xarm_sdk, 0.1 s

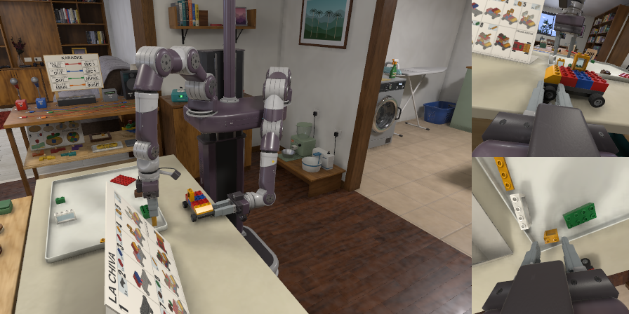R 283 -473 69, 0 0 -100, -97 25 0, 45. L 326 -259 22, -1 -100 1, -100 1 -1, 27. Base. Camera 1192 -638 662, -80 43 -41, 47 88 1
right.set_servo_cartesian([282.8, -472.7, 69.0, 179.9, 0.0, -104.6])
right.set_gripper_position(405)
left.set_servo_cartesian([326.0, -258.7, 22.3, -37.8, -89.4, 126.9])
left.set_gripper_position(242)
base.move(0.0, 0.0, 0.0)

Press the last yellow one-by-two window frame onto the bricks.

right.set_servo_cartesian([283.3, -472.8, 68.7, 179.9, -0.1, -104.6])
left.set_servo_cartesian([326.1, -258.9, 21.6, -53.1, -89.5, 142.3])
left.set_gripper_position(0)
